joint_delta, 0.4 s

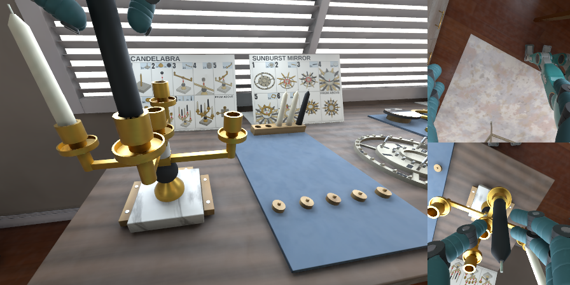R joints 107 52 -62 120 107 -97 2, 347 -68 304, 2 0 -100, -2 100 0, 27, tips 0 -22 145, 12 21 147, -12 21 147. L joints 88 137 -54 120 -55 102 -77, 221 468 396, 0 0 -100, 0 -100 0, 126, tips 0 75 145, 12 -74 147, -12 -74 147. Torso joints 463. Base. Head -34 30. Camera 182 -50 276, 72 -48 -50, -56 -83 0

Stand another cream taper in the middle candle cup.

R519502514484524483495501t500500500i500500500m500500500 B500500500
